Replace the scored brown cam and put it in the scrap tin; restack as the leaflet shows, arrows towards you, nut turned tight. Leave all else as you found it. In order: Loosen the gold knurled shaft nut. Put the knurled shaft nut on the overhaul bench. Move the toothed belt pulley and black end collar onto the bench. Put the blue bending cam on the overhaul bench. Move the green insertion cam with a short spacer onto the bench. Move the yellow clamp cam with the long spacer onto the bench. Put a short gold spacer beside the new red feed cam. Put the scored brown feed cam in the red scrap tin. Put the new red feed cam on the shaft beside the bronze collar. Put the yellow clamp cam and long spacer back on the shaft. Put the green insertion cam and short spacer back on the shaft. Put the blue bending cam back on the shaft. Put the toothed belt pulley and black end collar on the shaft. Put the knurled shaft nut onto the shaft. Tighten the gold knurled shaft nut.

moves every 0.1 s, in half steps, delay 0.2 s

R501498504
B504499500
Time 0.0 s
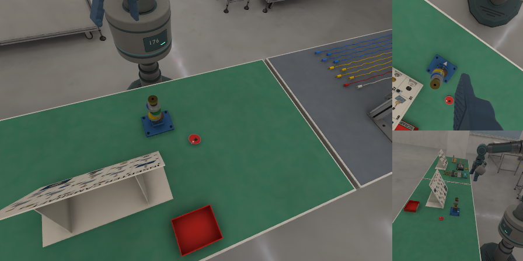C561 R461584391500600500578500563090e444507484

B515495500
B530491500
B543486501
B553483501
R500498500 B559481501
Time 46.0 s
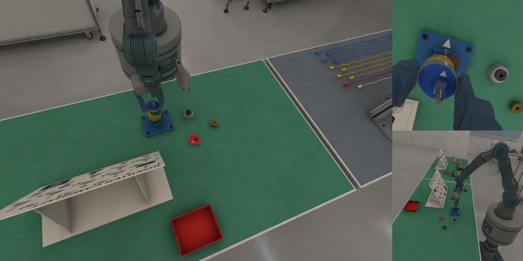C561 R477649363509600503593490536048e461514424

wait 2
R501482504
R501462504
R500432502
R500416502
R492416500
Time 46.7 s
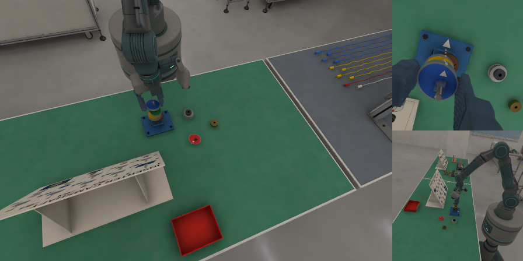C561 R477645363509600503593490536048e461512428

R481432496
R459470488
R439508484
R425542481
R418558478
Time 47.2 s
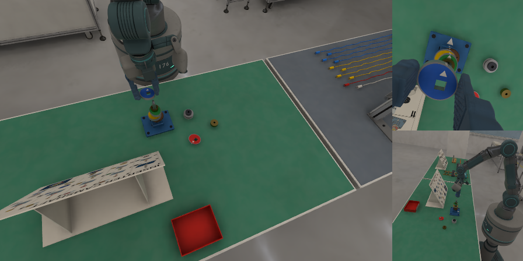C561 R471630361509600504593490536048e457509434

R418566480
R420568480
R423570481
R420572480
R420572480
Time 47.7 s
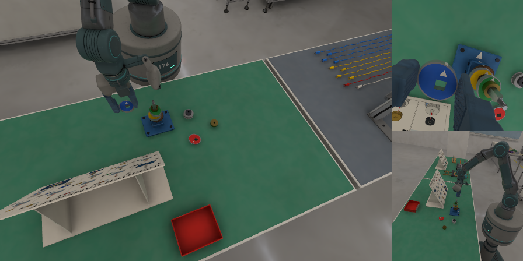C561 R451646355510599504593489536048e449517420

R423572481
R431578484
R442582485
R463582491
R481572498
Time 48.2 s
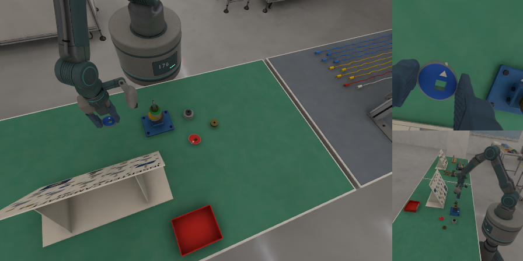C561 R432666351510599504593490536048e438529405

R496548501
R500524502
R500508502
R500502502500500500511
hold
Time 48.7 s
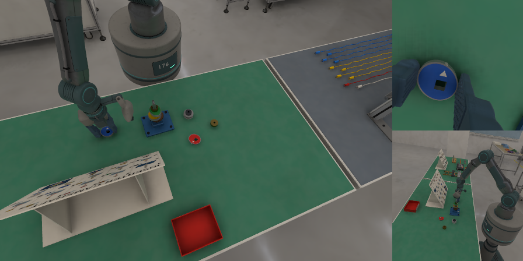C561 R428680349509600504593491536048e435536399

hold
hold
hold
hold
R503484505
R509464506498500500496
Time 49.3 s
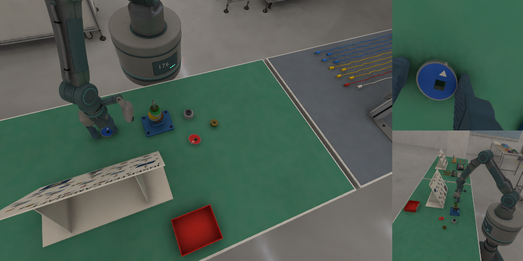C561 R428680349509600504593490536059e435537398

R518436509
R529416510
R548410515
R567412519
R578418523
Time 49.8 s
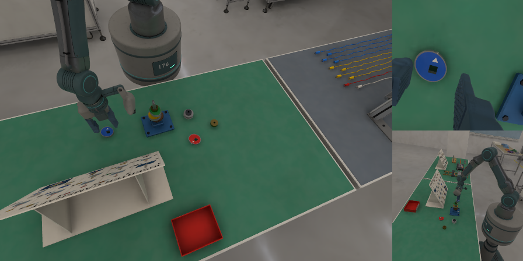C561 R434665351508600503593491536055e441526408

R578416523
R576418523
R578418523
R582422522
R586428523
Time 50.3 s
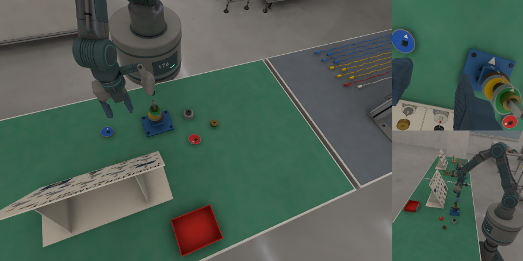C561 R454644356508600503593491536055e452515423

R591444526
R594466528
R576506521
R552540514
R524564509
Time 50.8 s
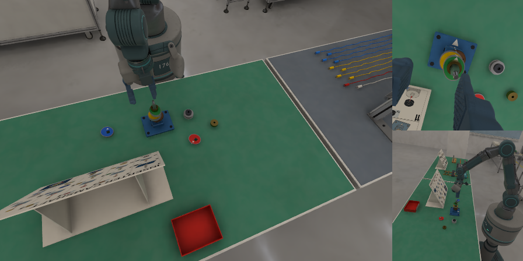C561 R476634361508600503593492536055e460510432

R509570506
R501568504
R498562502
R496544501
R494524499500500500494
